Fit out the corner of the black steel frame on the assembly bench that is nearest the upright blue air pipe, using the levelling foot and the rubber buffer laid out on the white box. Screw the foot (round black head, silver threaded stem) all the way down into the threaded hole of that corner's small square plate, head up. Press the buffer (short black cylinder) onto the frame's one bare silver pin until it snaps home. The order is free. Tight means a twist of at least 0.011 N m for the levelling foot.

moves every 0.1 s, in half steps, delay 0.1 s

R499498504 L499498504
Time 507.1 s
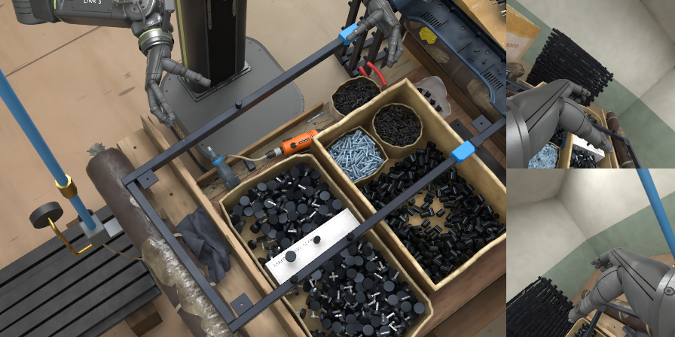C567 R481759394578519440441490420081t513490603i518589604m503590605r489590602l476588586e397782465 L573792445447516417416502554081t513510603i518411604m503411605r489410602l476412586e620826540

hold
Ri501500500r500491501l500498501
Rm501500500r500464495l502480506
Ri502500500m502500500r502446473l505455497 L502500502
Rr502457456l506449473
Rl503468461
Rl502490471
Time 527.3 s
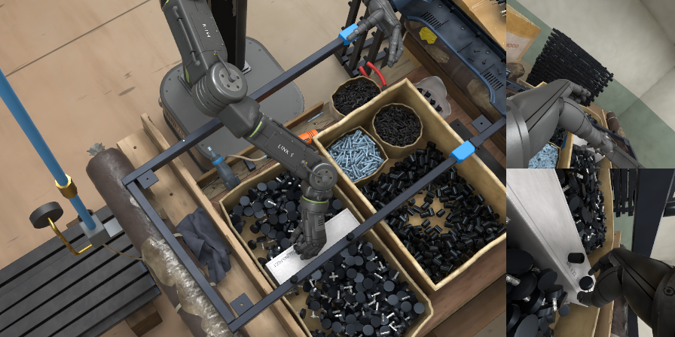C567 R541874359445577468550500413021t513516604i513563605m505537562r492534555l482533550e493804425 L574792445447516417416502554081t513510603i518411604m503411605r489410602l476412586e620826540

hold
hold
hold
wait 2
R497502504
R495504505t500502500i500497500
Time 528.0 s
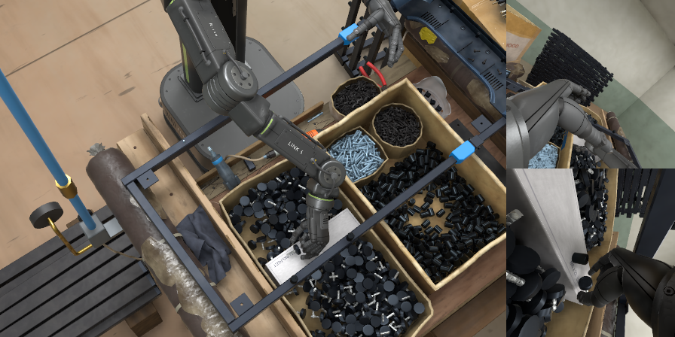C567 R541874359437569464550500413021t513516604i513563605m505537562r492534555l482533550e499807428 L574792445447516417416502554081t513510603i518411604m503411605r489410602l476412586e620826540

Rt500504500i500495500
Ri500495500
Rt500504500i500495500
Ri500495500
Rt500503500i500495500
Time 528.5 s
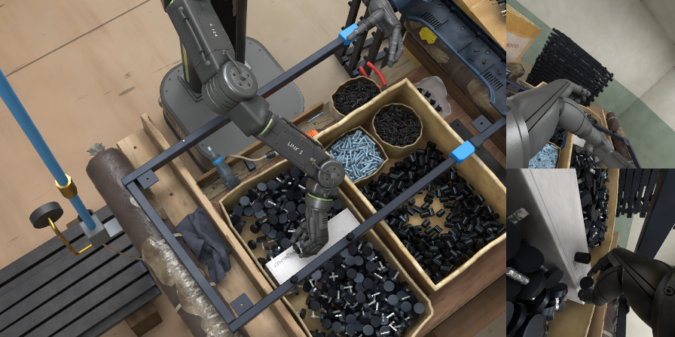C567 R541874359437569464550500413014t513520604i513558605m505537562r492534555l482533550e498807428 L574792445447516417416502554081t513510603i518411604m503411605r489410602l476412586e620826540

Rt500499500i500499499
Rt500504499i501495498m500500499l500500499
Rt500507499i501492498m500500497r500500497l500500498
Ri501493499
Rm500500497l500500498
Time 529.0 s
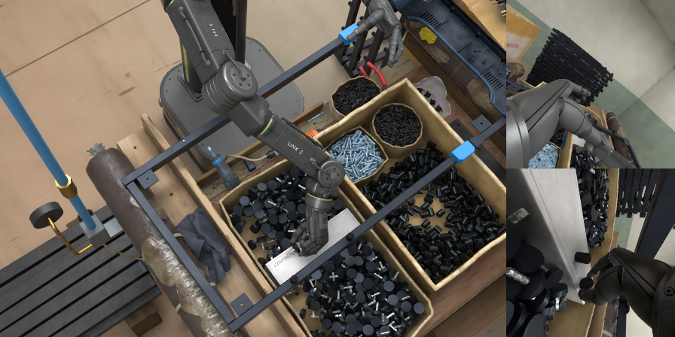C567 R541874359437569464550500413013t513520604i513555605m505537561r492534555l482533549e498807428 L574792445447516417416502554081t513510603i518411604m503411605r489410602l476412586e620826540

Rt501507498m500500497r500500498l500500498
Rr500500498
Rm500500497r500500498l500500498
hold
R498496502m500500498r500501498l500501498
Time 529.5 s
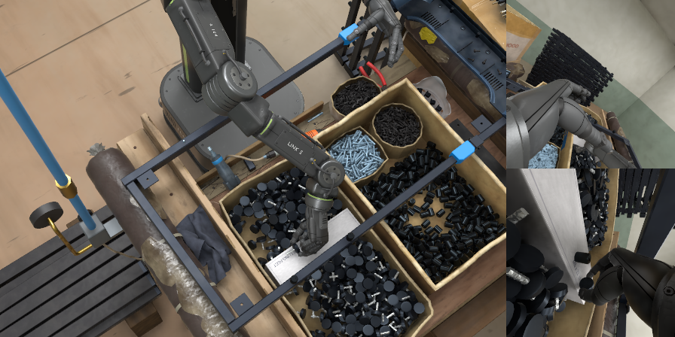C567 R541874359437569464550500413012t513521604i513555605m506537557r492534551l482533546e498807428 L574792445447516417416502554081t513510603i518411604m503411605r489410602l476412586e620826540

R497486504
R495470505
R492442509
R486418512499500496500
R469398517500502488500
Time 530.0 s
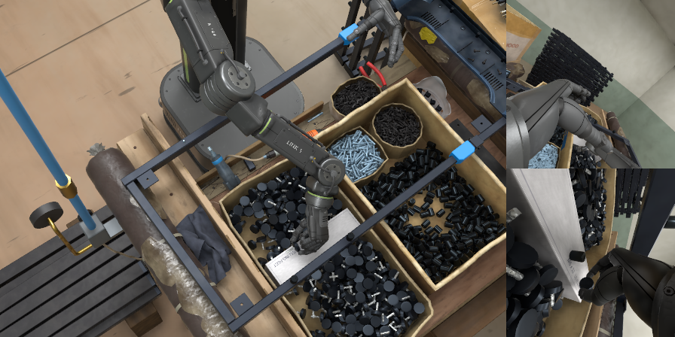C567 R541871359437569464550500413012t513521604i513555605m506537555r492535549l482534545e497804427 L574792445446516417416502554081t513510603i518411604m503411605r489410602l476412586e620826540

R448390520500504478500
R427396523499506467500
R413410525498508459500
R405424525499508453500
R403430525500508451500
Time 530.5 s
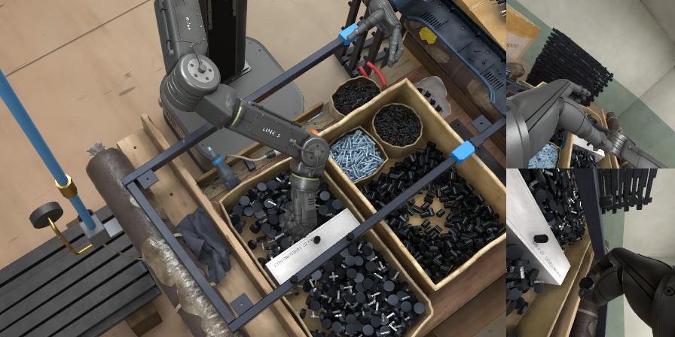C567 R530851363450579465547490412012t513521604i513555605m506537555r492535549l482534545e470787420 L573792445446516417416502555081t513510603i518411604m503411605r489410602l476412586e620826540

R401432527500508449500e339476517
R401432527500508449500
R401434527500510449500
R401436527500510451500
R400440529500508451500
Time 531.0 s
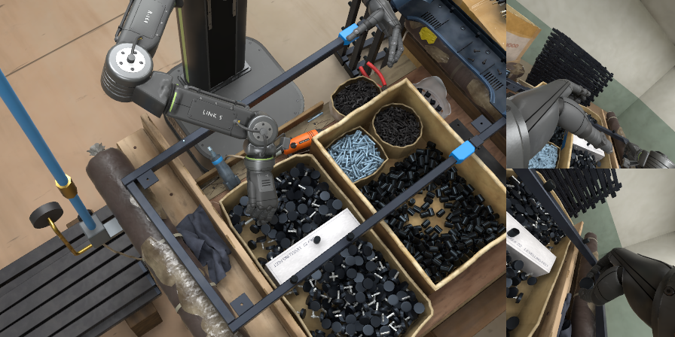C567 R513839368475591466538477410012t513521604i513555605m506537555r492535549l482534545e444784424 L573792445446516417416502555081t513510603i518411604m503411605r489410602l476412586e620826540

R400442531500506449500
R397450534498506449500
R395454538498504449500
R394464544498502449500
R391472549498498449500
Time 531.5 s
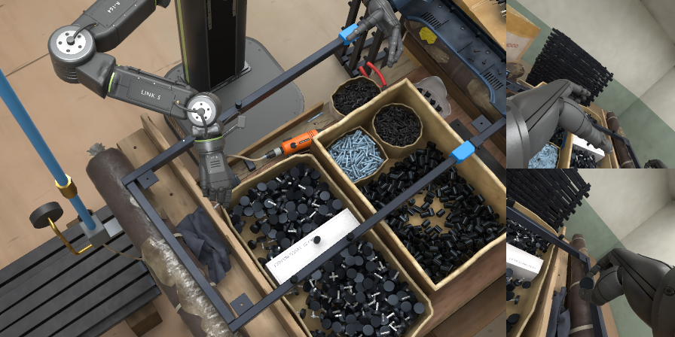C567 R494829373506594466524466409012t513521604i513555605m506537555r492535549l482534545e416791439 L573792445446516417416502555081t513510603i518411604m503411605r489410602l476412586e620826540

R390480553498496451500e400582642
R390488557498494451500e417588653
R391492560498492451500
R393496560498492451500
R395494558498492451500
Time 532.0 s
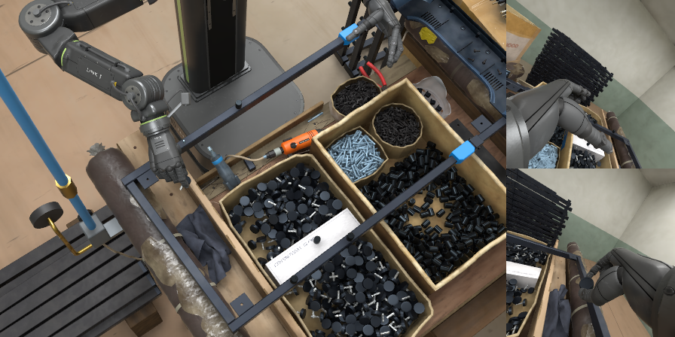C567 R474825383538586466513459410012t513521604i513555605m506537555r492535549l482534545e396807466 L573792445446516417416502555081t513510603i518411604m503411605r489410602l476412586e620826540

R400496555497494453500e474518640
R411506549498496461500e484502615
R425518539497498471500e492500590
R445528528499498482500
R463532518
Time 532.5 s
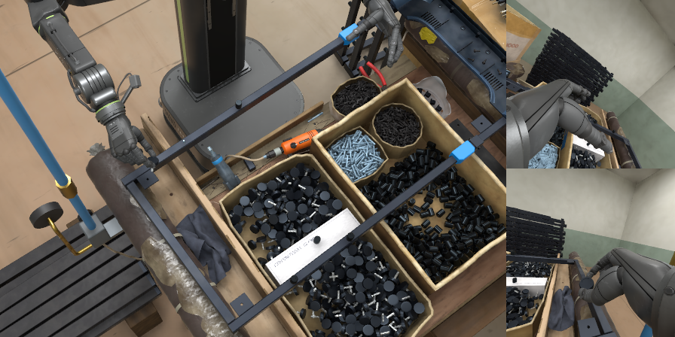C567 R455826394563570468504455411012t513521604i513555605m506537555r492535549l482534545e390812495 L573792445446516417416502554081t513510603i518411604m503411605r489410602l476412586e620826540

R480524511
hold
R499504506500500500500
hold
R501498504
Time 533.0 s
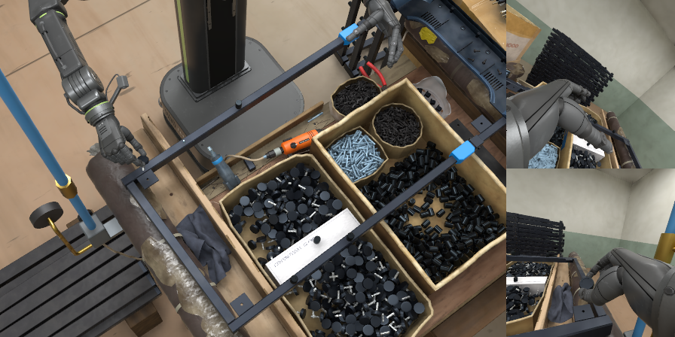C567 R451830395565568468503455411012t513521604i513555605m506537555r492535549l482534545e391813497 L573792445447516417416502554081t513510603i518411604m503411605r489410602l476412586e620826540

hold
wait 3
R504498503
hold
hold
hold
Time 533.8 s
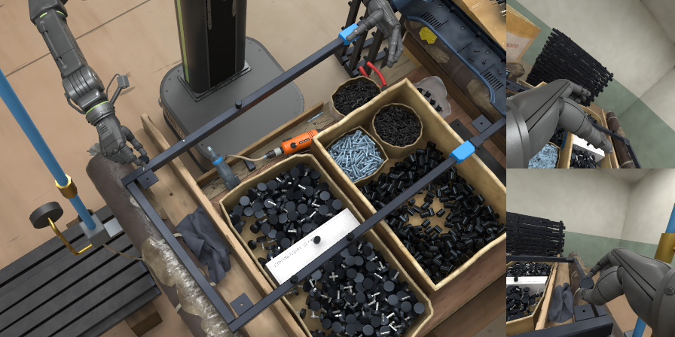C567 R452830395565568468503455411012t513521604i513555605m506537555r492535549l482534545e391813497 L573792445447516417416502554081t513510603i518411604m503411605r489410602l476412586e620826540

hold
R504516503
R504536503
R504550503
R501554504
R499544504
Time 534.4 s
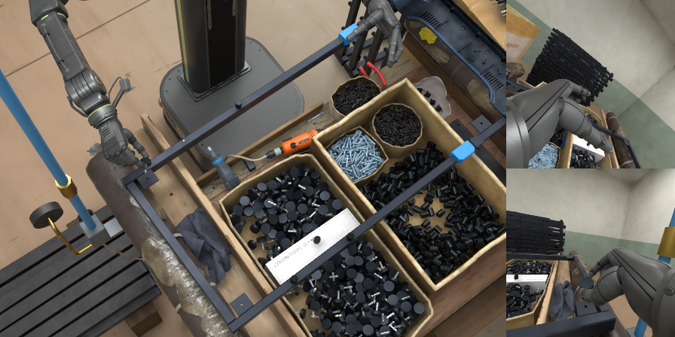C567 R452834395565568468503455411012t513521604i513555605m506537555r492535549l482534545e391813497 L573792445447516417416502554081t513510603i518411604m503411605r489410602l476412586e620826540

R500534502
R500522502
R500514500
R500508500
R500506498
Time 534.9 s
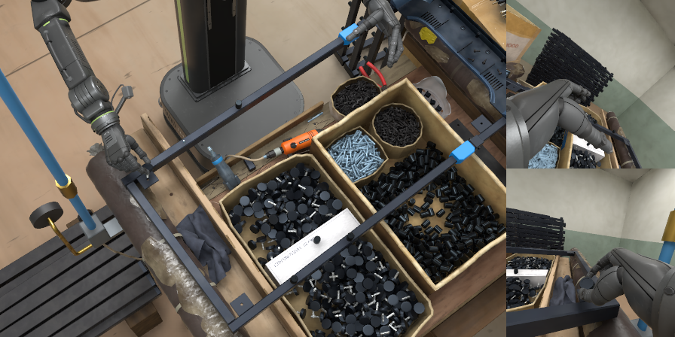C567 R452841395566568468503455411012t513521604i513555605m506537555r492535549l482534545e391815497 L573792445447516417416502554081t513510603i518411604m503411605r489410602l476412586e620826540

R500506500
hold
R501502504
R501500506
R501500506
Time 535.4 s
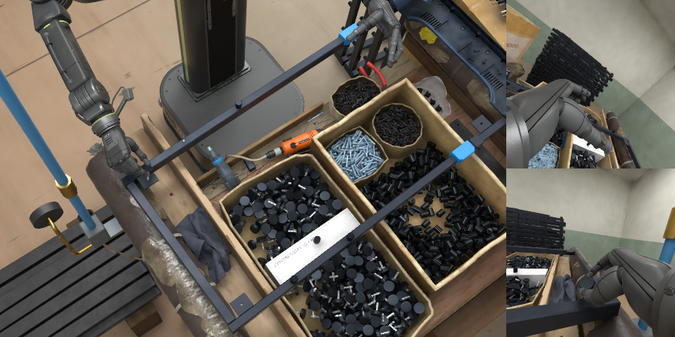C567 R453842395565568468503455411012t513521604i513555605m506537555r492535549l482534545e391816496 L573792445447516417416502554081t513510603i518411604m503411605r489410602l476412586e620826540

R501500506
R499500504
R499502504
R500502502t502506499m500501499r499501499l500501499
R500502500
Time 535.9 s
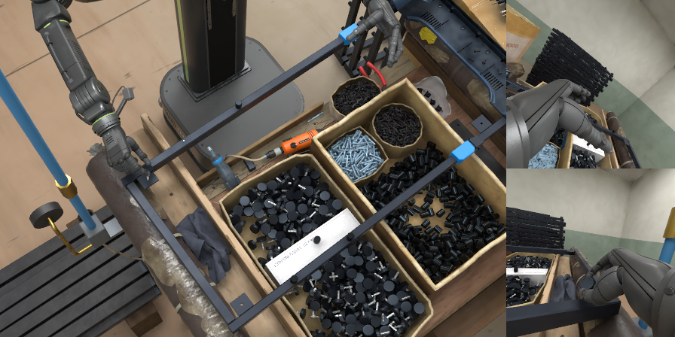C567 R453842395565568468503455411012t513521604i513555605m506537555r492535549l482534545e391816497 L573792445447516417416502554081t513510603i518411604m503411605r489410602l476412586e620826540

R500502500
R500502500
hold
hold
hold
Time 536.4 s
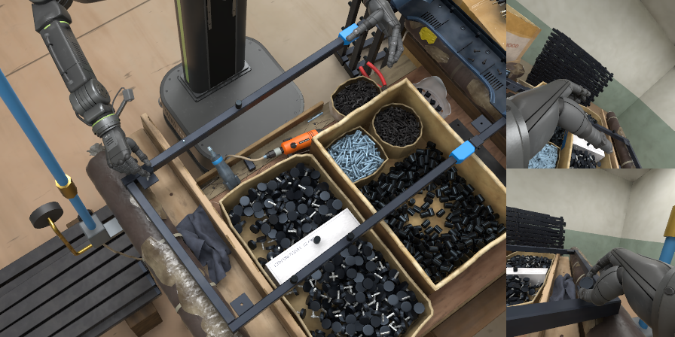C567 R453843395565568468503455411013t513521604i513556605m506538554r491536548l482535544e391816496 L573792445447516417416502554081t513510603i518411604m503411605r489410602l476412586e620826540

R500498498508500499500e498490489
R499498496518500499500e495478481
R499498492531500497500
R498498489537500496500
R498498488543500495500
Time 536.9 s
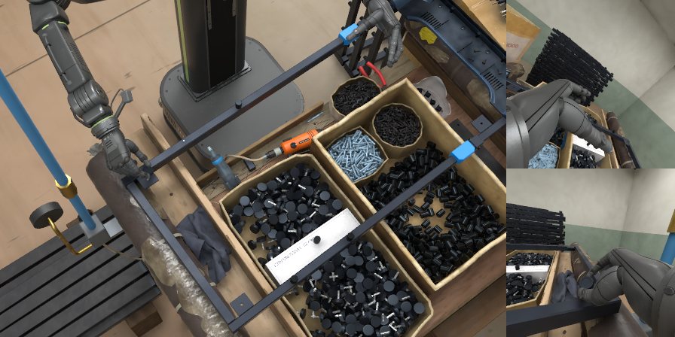C567 R453843394566571475503464407013t514521604i513555605m506538554r491536548l482535544e391814494 L573792445447516417416502554081t513510603i518411604m503411605r489410602l476412586e620826540

R498500488545500495500
R498502486548500493500
R498502488545502495500
R497502491533512495500
R498502498519522497500
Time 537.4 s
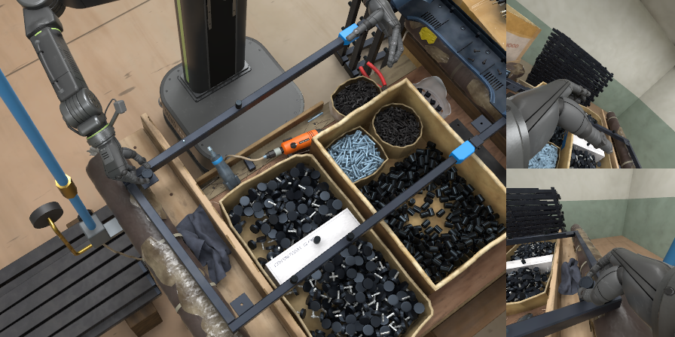C567 R452843392569572497502494400013t515521604i513555605m506538554r491536548l482535544e391808485 L573792445447516417416502554081t513510603i518411604m503411605r489410602l476412586e620826540

R501500504508530499500t499504500i501491498e497476504
R503498509502534500500
R503496509500536500500
R503496509498534500500t499505499
R501494506498526500500
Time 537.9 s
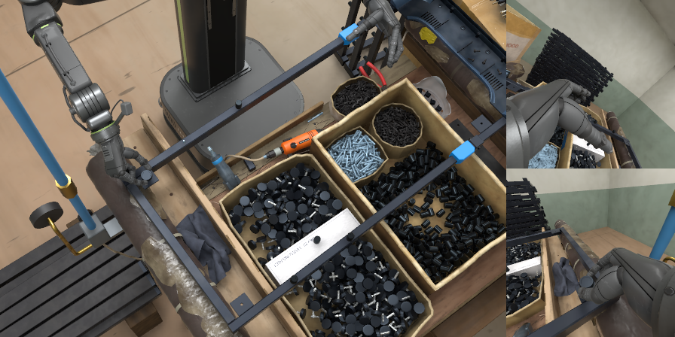C567 R452843391568572486479500402012t514522604i513556606m506538554r491536548l482535544e390803486 L573792445447516417416502554081t513510603i518411604m503411605r489410602l476412586e620826540

R501494504
R501494504
hold
hold
hold
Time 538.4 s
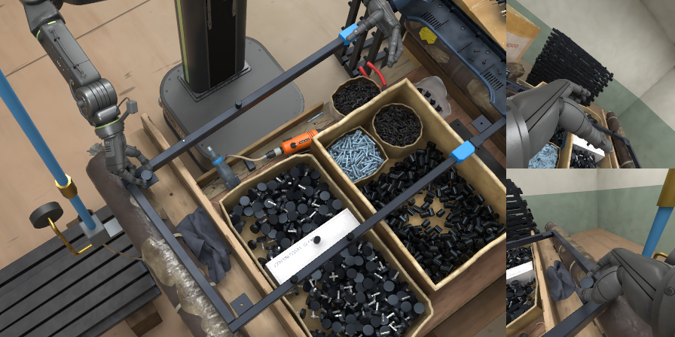C567 R452843391566572481472500404012t513522604i513556606m506538554r491536548l482535544e390805486 L573792444447516417416502554081t513510603i518411604m503411605r489410602l476412586e620826540

R501494504
R501492504
hold
hold
hold
R501498504
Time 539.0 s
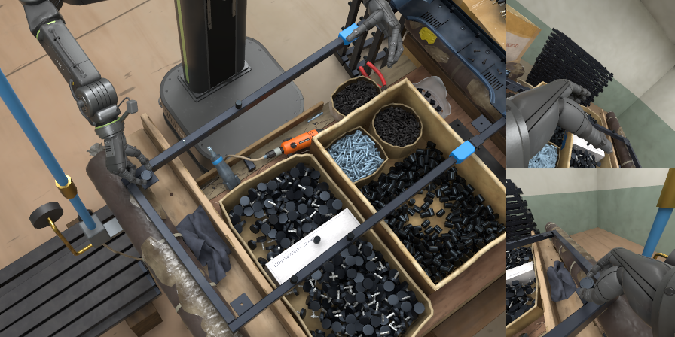C567 R452842391567572481472500404012t512522604i513556606m506538554r491536548l482535544e390805487 L573792444447516417416502554081t513510603i518411604m503411605r489410602l476412586e620826540

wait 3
Rt502504499i501492498
Rt501502499i500496499
Rt500499500i500501500
hold
Rt500498500i501502500
Rt500497500i500502500
R500498502t500496500i500503500
Ri500504499m500499504r500500501l500500501
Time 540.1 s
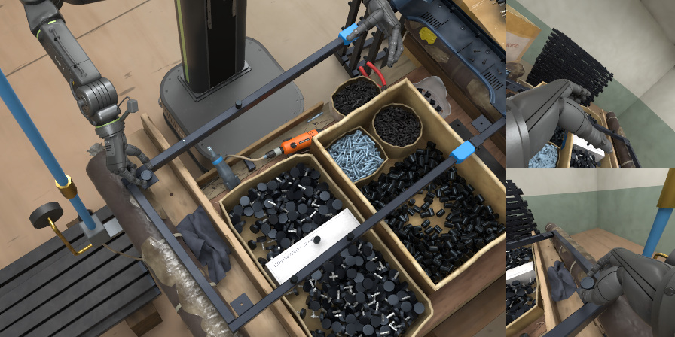C567 R452842391567572481473500404016t512520604i513559606m506538554r491536548l482535544e390805487 L573792445447516417416502554081t513510603i518411604m503411605r489410602l476412586e620826540

Rt500498500i500502499m500499506r501497503l501498503
Ri500501500m500499506r500498504l500499503
Rm500500504r500499502
R500488502m500500503r500500502l500500501
R500476502498498502500r500500502l500500501
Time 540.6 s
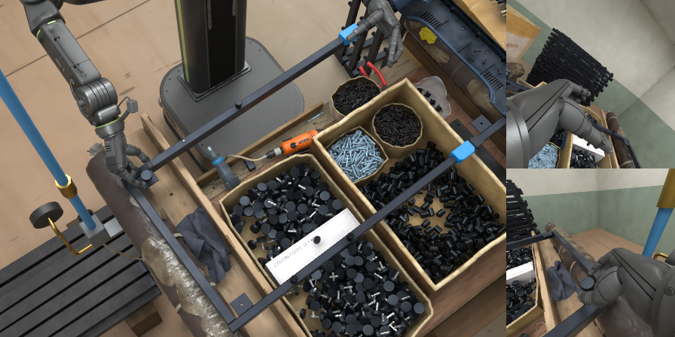C567 R452842391567572481473500404020t512517604i513563605m506536560r492534552l482534547e390805486 L573792445447516417416502554081t513510603i518411604m503411605r489410602l476412586e620826540

R500472502497494508500l500500501
R502476500492486515500r500500502l500500501
R504484499488478522500r500500502l500500501
R505488497485472528500
R507492497485470532500l501500501
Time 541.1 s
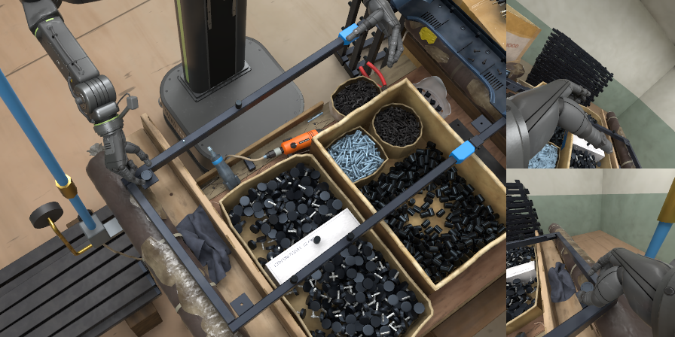C567 R452839391562577482480493402020t512517604i513562606m506536562r492534555l481534548e390802485 L573792445447516417416502554081t513510603i518411604m503411605r489410602l476412586e620826540

R507492497484468534500l501499502
R507492497482468534500l501500501
R507492497482468534500l500499501e503488482
R507492497482468534500e503494484
R507494497482466534500
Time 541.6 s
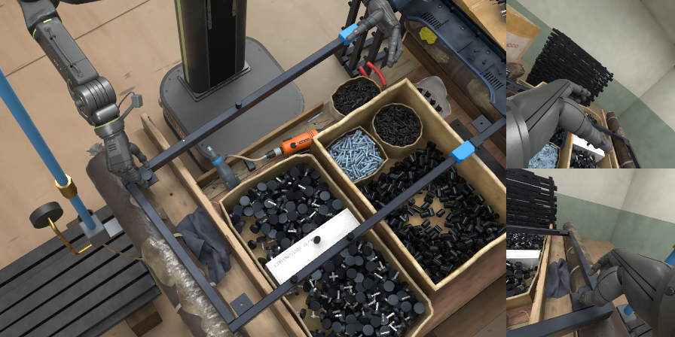C567 R453838390547587485505481402020t512517604i513562606m506536562r492534555l482533550e390798482 L573792445447516417416502554081t513510603i518411604m503411605r489410602l476412586e620826540

R507494497482466536500
R509494497482466536500
R508492499482468536500
R506492499482468534500
R506494499485470532500
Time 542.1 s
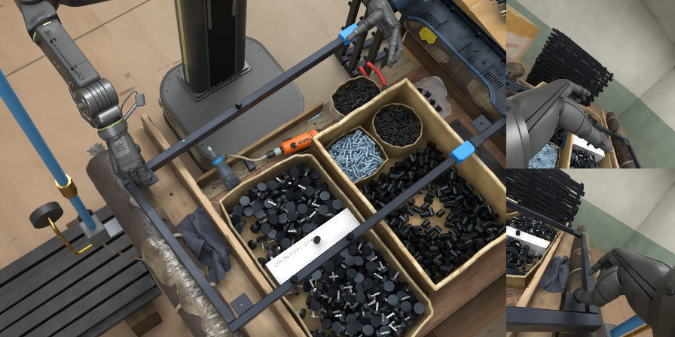C567 R454837389530594483530474408020t512517604i513562606m506536562r492534555l482533550e391797479 L573792445447516417416502554081t513510603i518411604m503411605r489410602l476412586e620826540

R506494499485474528500
R506498501490478523500
R504502501491484517500
R502506502
R500510502
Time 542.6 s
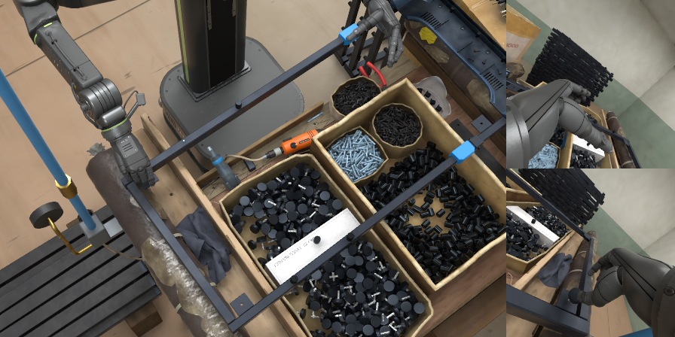C567 R454837388516596479550474417020t512517604i513562606m506536562r492534555l482533550e392795477 L573792445447516417416502554081t513510603i518411604m503411605r489410602l476412586e620826540

R500510502
hold
hold
hold
R513500506
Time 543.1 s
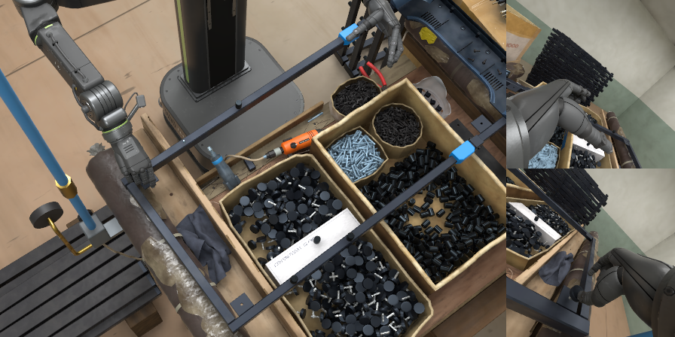C567 R454839388514596478552474419020t512517604i513562606m506536562r492534555l482533550e392795476 L573792445447516417416502554081t513510603i518411604m503411605r489410602l476412586e620826540

R523500506
R527500494t501499501
R521500481
R502500472
R484502475
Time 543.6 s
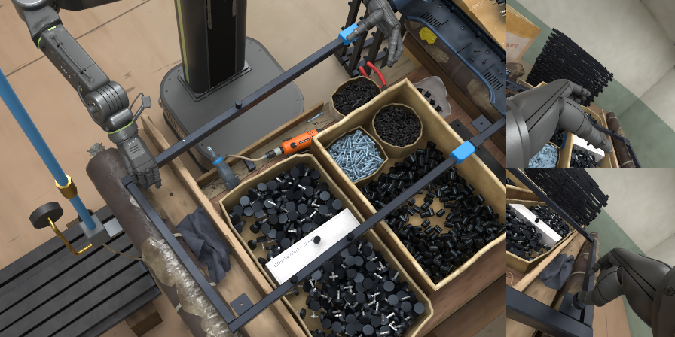C567 R457839387514596478552474419020t512517605i513562606m506536562r492534555l482533550e392795474 L573792445447516417416502554081t513510603i518411604m503411605r489410602l476412586e620826540

R471502489e497506504
R466502509
R478502525t500497500
R494500536t500495500
R516500529t500494500
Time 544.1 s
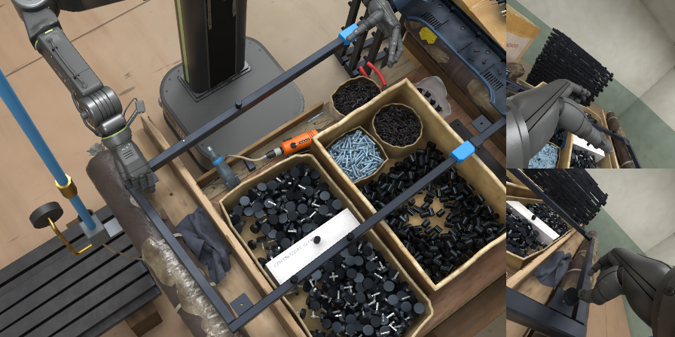C567 R453839385514596478552474419017t513520605i513562606m506536562r492534555l482533550e392795474 L573792445447516417416502554081t513510603i518411604m503411605r489410602l476412586e620826540

R528500517
R531500497
R522500479t501496500
R502502472t501496500
R484502475t501497500
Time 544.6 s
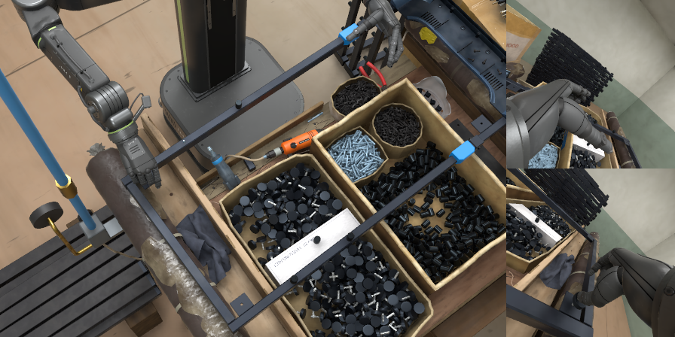C567 R457839387514596478552474419021t512516604i513562606m506536562r492534555l482533550e392795474 L573792445447516417416502554081t513510603i518411604m503411605r489410602l476412586e620826540

R471502489
R467500507
R478500525t498497501
R492500535
R513500530t498497501
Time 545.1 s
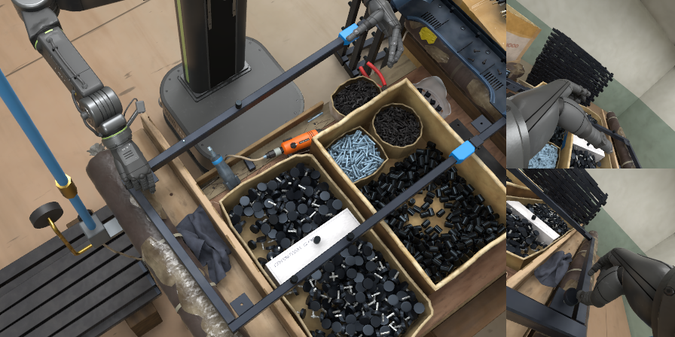C567 R454839385514596478552474419020t514516604i513562606m506536562r492534555l482533550e392795474 L573792445447516417416502554081t513510603i518411604m503411605r489410602l476412586e620826540

R528500517
R531502497
R524502479e508510465
R502502472
R484502473
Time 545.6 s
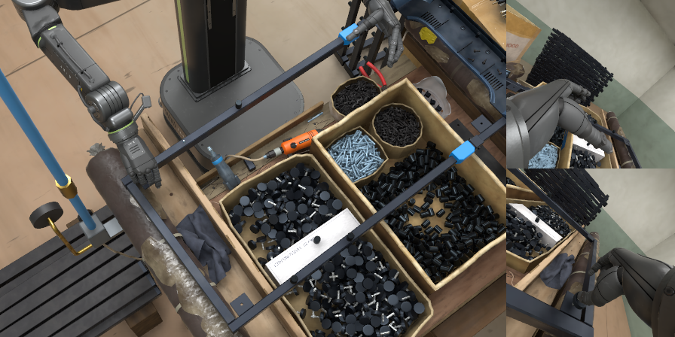C567 R457839387514597478552474419020t512516605i513562606m506536562r492534555l482533550e392795474 L573792445447516417416502554081t513510603i518411604m503411605r489410602l476412586e620826540

R469502489t500496500
R467502507t499496500
R478502525
R492500535
R514500529
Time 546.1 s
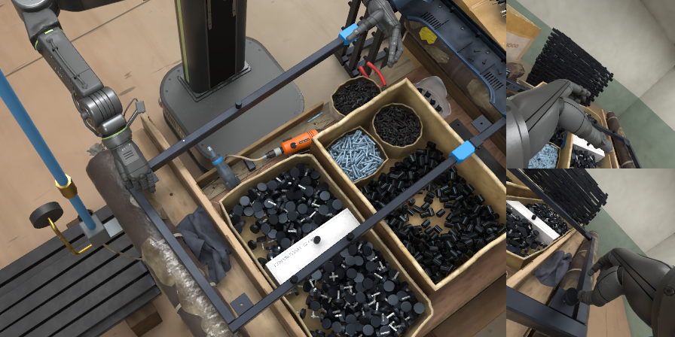C567 R453839385514596478552474419020t513517604i513562606m506536562r492534555l482533550e392795474 L573792445447516417416502554081t513510603i518411604m503411605r489410602l476412586e620826540

R528500517
R531502497
R524502479t500496501
R502502472
R484502473
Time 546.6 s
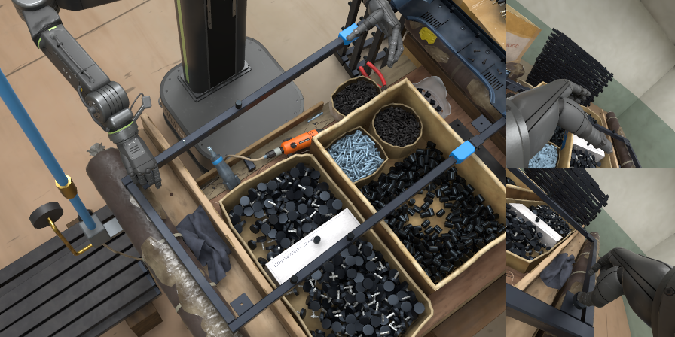C567 R457839387514596478552474419021t512515604i513562606m506536562r492534555l482533550e392795474 L573792445447516417416502554081t513510603i518411604m503411605r489410602l476412586e620826540

R469502489t500497500
R467502507
R476502524e489504531
R492500535
R514500529t499495501
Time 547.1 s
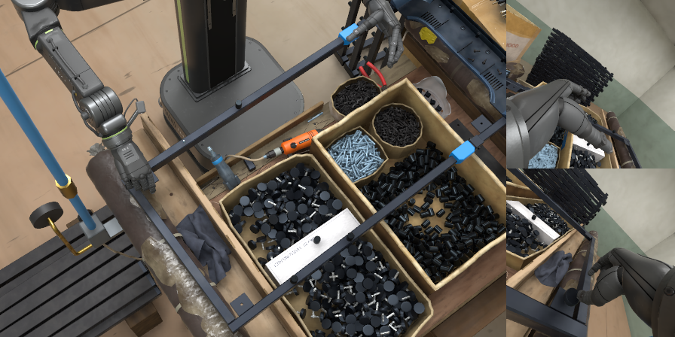C567 R454839385514596478552474419020t513517604i513562606m506536562r492534555l482533550e392795474 L573792445447516417416502554081t513510603i518411604m503411605r489410602l476412586e620826540

R528502517
R529502495
R522502479
R502502472t500497500
R484502473
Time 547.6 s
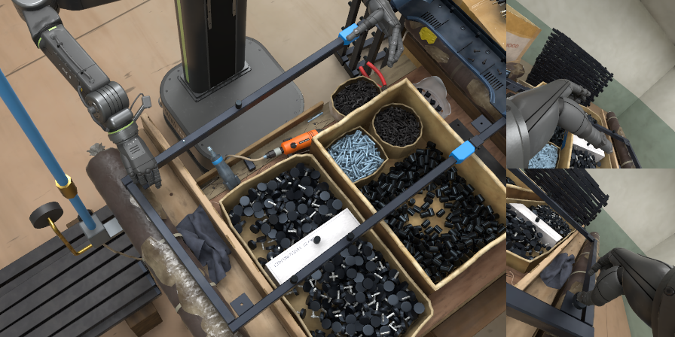C567 R457839387514597478552474419022t512515605i513562606m506536562r492534555l482533550e392795474 L573792445447516417416502554081t513510603i518411604m503411605r489410602l476412586e620826540

R471502489
R467502507
R476502524t498496500
R492502535
R514502529
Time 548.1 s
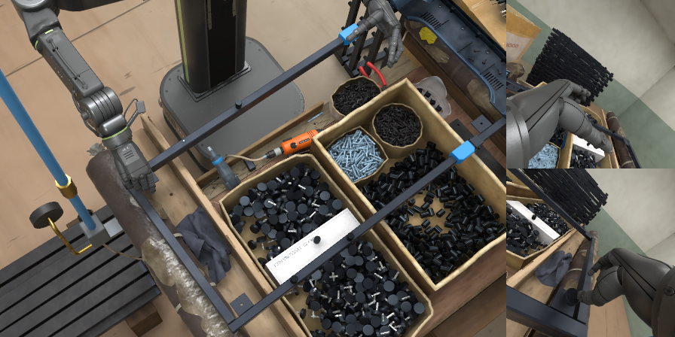C567 R454840385514596478552474419020t513517605i513562606m506536562r492534555l482533550e392795474 L573792445447516417416502554081t513510603i518411604m503411605r489410602l476412586e620826540

R528502517
R529500497
R522502479t500496500
R502502472e509508471
R484502473
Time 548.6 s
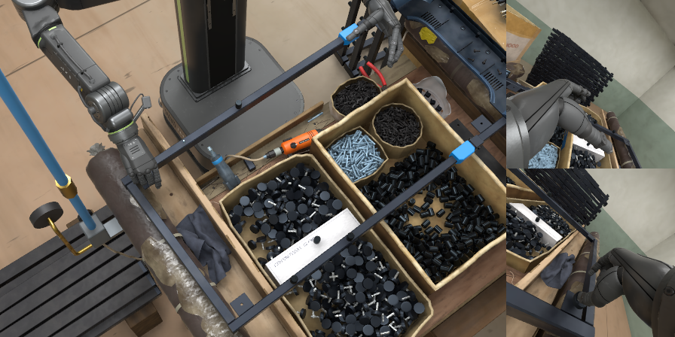C567 R457840387514597478552474419022t512515604i513562606m506536562r492534555l482533550e392795474 L573792445447516417416502554081t513510603i518411604m503411605r489410602l476412586e620826540

R471502489t500498500
R467500507
R478500525
R492500535t499497501
R514500529
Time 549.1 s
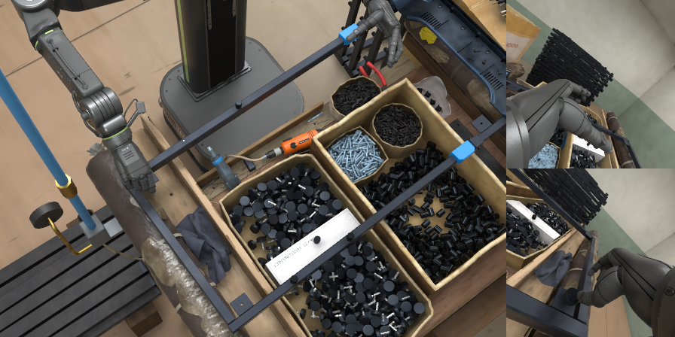C567 R453840385514596478552474419021t513516604i513562606m506536562r492534555l482533550e392795474 L573792445447516417416502554081t513510603i518411604m503411605r489410602l476412586e620826540

R528500517
R531502495
R522502479
R502502472
R484502473
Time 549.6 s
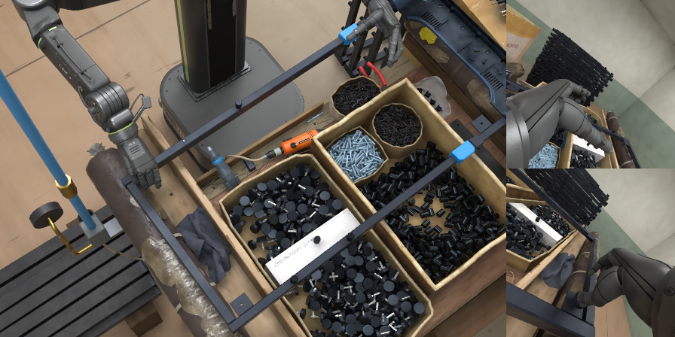C567 R457840387514597478552474419021t512516605i513562606m506536562r492534555l482533550e392795474 L573792445447516417416502554081t513510603i518411604m503411605r489410602l476412586e620826540

R471502489
R467500507
R478500521t498496500
R496500528e493506521
R504500523
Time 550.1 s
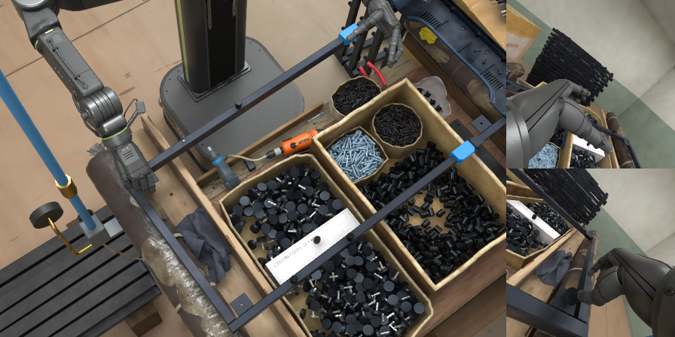C567 R453840385514597478552474419019t513517604i513562606m506536562r492534555l482533550e392794474 L573792445447516417416502554081t513510603i518411604m503411605r489410602l476412586e620826540

hold
hold
hold
hold
Rt500496501
